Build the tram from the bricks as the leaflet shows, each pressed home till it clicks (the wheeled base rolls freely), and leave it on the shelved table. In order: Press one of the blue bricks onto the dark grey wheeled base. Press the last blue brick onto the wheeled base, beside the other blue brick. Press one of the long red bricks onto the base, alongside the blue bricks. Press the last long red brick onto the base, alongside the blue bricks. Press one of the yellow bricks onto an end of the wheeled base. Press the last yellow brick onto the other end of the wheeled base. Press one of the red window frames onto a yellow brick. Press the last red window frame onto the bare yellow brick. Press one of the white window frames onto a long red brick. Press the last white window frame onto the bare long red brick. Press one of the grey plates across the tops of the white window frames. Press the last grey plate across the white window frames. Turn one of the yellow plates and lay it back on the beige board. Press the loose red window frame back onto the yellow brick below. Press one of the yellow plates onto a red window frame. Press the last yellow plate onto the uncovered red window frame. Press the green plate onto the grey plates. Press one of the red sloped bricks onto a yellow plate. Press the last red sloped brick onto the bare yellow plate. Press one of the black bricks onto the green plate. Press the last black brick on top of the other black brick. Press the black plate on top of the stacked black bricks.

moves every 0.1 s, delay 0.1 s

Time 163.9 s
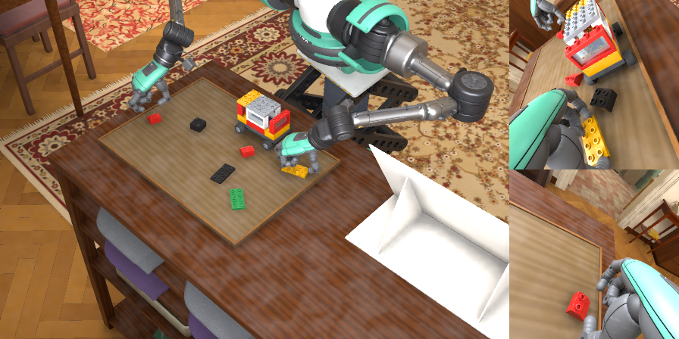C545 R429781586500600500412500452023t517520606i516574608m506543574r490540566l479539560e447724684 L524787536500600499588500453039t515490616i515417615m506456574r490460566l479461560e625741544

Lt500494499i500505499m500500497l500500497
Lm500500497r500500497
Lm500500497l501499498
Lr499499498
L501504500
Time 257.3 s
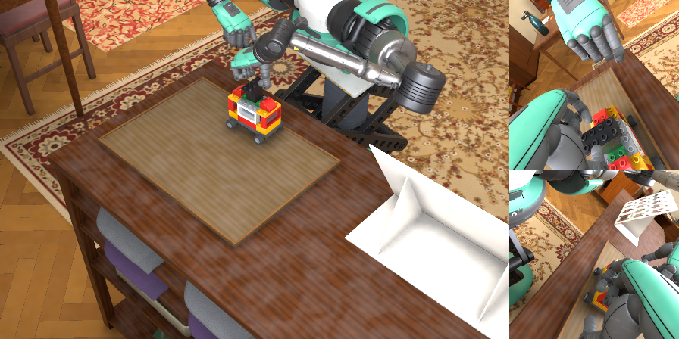C545 R489751614500600500575500434022t516521607i517572608m507544574r490540566l479539559e445730702 L498749575505600503575499434021t516478606i517429607m506455563r490457556l478459551e590723531

L520472498499500502500m500500507r500501504l501502505
L531474495498500502500m500500506l500501502
L534475495498500502500m500500505r500500502l500500502
L532476495499500502500
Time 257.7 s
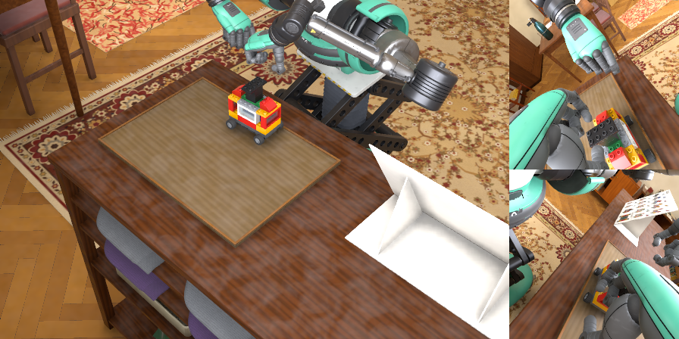C545 R489751614500600500575500434022t516521607i517572608m507544574r490540566l479539559e445730702 L508737573502600501575500434022t516478606i517427608m506456572r490459561l478461556e596723532

L521482497r500500502
L509489499m500500501r500500502l500500502
L502496500r500500502
Lr500500502
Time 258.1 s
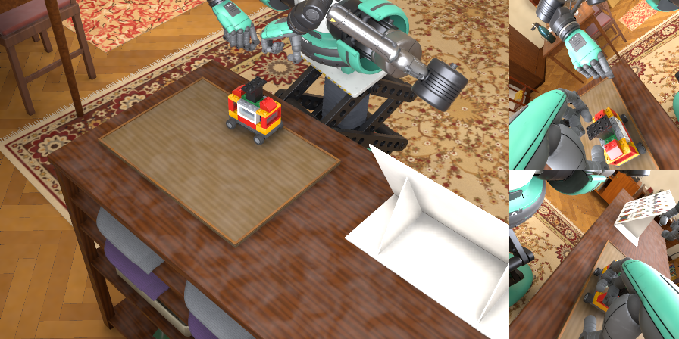C545 R489751614500600500575500434022t516521607i517572608m507544574r490540566l479539559e445730702 L515730572500600501575500434021t516478606i517427608m506456574r490459564l478461558e602724534

L500501500l501500501
Lr500501501
Lr500501501
hold
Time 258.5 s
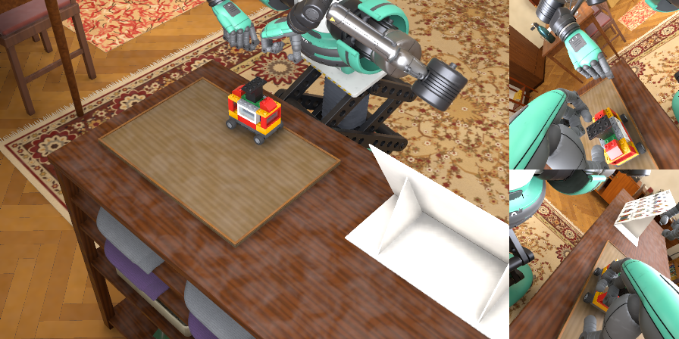C545 R489751614500600500575500434022t516521607i517572608m507544574r490540566l479539559e445730702 L515729572500600501575500434021t516478606i517427608m506456574r490459566l479461559e601724534

hold
hold
hold
hold
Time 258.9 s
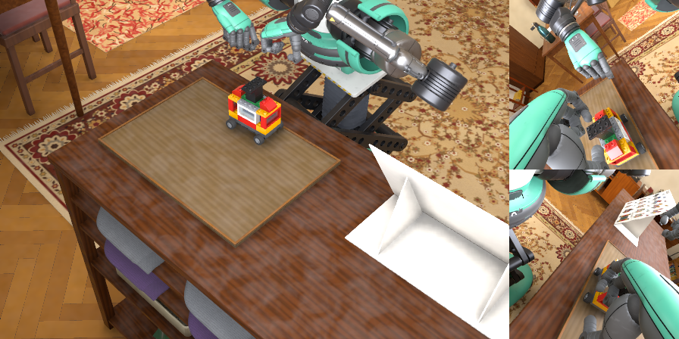C545 R489751614500600500575500434022t516521607i517572608m507544574r490540566l479539559e445730702 L515729572500600501575500434021t516478606i517427608m506456574r490460566l479461559e601724534

done
